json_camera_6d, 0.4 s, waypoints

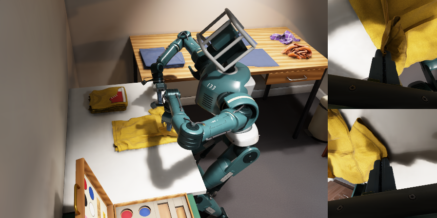R -22 -30 1758, 8 99 10, -21 -9 97, 2. L 27 94 1489, -5 74 67, 41 -60 69, 2. Base. Camera 1100, 4 -78 -63
{"right": {"position": [-0.022, -0.030, 1.758], "rotation": [-0.974, 0.104, -0.201, -0.210, -0.085, 0.974], "gripper": 0.002}, "left": {"position": [0.027, 0.094, 1.489], "rotation": [-0.910, -0.309, 0.276, 0.411, -0.600, 0.686], "gripper": 0.002}, "base": [0.000, 0.000, 0.000]}

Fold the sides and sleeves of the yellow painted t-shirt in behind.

{"right": {"position": [-0.022, -0.031, 1.758], "rotation": [-0.974, 0.104, -0.201, -0.210, -0.084, 0.974], "gripper": 0.001}, "left": {"position": [0.027, 0.096, 1.486], "rotation": [-0.911, -0.308, 0.273, 0.410, -0.603, 0.685], "gripper": 0.001}, "base": [-0.001, 0.000, 0.000]}
